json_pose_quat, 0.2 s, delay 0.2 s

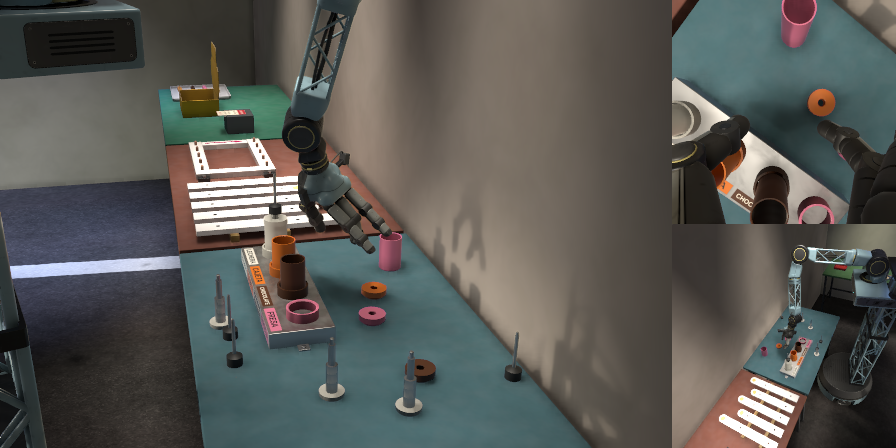R 661 224 932, 35 11 -93, 34 -94 1, 79, tips 0 -52 176, 30 124 157, 0 50 178, -30 124 158. Camera -91 -1154 1576, 44 81 -37, 88 -48 1
{"arm": {"position": [0.661, 0.224, 0.932], "rotation": [0.025, -0.968, -0.171, -0.184], "gripper": 0.079, "thumb": [0.000, -0.052, 0.176], "index": [0.030, 0.124, 0.157], "middle": [0.000, 0.050, 0.178], "ring": [-0.030, 0.124, 0.158]}}

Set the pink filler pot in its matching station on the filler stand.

{"arm": {"position": [0.759, 0.246, 0.919], "rotation": [0.026, -0.967, -0.159, -0.196], "gripper": 0.080, "thumb": [0.000, -0.053, 0.176], "index": [0.030, 0.124, 0.158], "middle": [0.000, 0.051, 0.178]}}
